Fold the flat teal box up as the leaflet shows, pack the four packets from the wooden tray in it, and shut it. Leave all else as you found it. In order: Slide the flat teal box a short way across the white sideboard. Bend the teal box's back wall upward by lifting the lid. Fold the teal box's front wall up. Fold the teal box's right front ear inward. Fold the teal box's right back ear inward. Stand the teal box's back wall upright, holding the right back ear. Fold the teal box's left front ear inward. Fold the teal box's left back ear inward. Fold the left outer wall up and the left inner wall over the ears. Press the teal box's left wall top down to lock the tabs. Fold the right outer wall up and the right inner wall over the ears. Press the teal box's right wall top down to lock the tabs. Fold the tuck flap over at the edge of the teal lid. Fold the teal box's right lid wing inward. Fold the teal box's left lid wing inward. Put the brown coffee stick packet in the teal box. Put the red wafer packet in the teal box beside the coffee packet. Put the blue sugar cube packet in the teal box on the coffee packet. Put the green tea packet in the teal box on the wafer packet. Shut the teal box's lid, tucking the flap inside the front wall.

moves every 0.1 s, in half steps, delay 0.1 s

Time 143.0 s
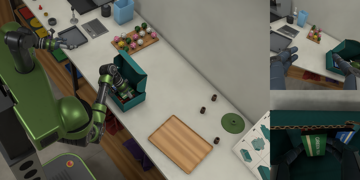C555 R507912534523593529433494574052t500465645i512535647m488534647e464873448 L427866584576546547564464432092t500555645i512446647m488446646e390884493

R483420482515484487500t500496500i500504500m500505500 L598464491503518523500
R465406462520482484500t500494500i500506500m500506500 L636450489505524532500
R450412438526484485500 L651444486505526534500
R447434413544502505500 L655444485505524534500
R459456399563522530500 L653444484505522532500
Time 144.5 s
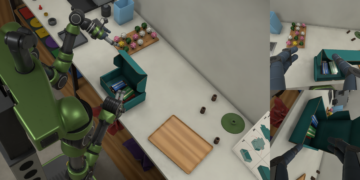C555 R501891507524550583513414548067t500458645i512542646m488542647e452883400 L488847577562572529550491414092t500555645i512446647m488446646e413874530

R532508486531564583500 L565506467502508509500
R533508489531564585500 L565508465502506509500
R533510489532564589500 L563510465500506508500
R535508489531564593500 L563514463500504508500
R535508489532564597500 L561514462500504508500
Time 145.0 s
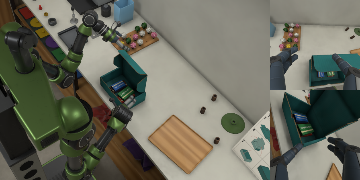C555 R508893504534549581575435508067t500458645i512542646m488542647e449883399 L502849571559576527546496412092t500555645i512446647m488446646e422871530

R535508489532564597500 L562514460502504509500
R534510493529558592500 L558516461503504507500
R534510495528554586500 L553518463503504505500
R535508499527550582500 L551518462503504505500
R536510502526546577500 L554520461505504505500
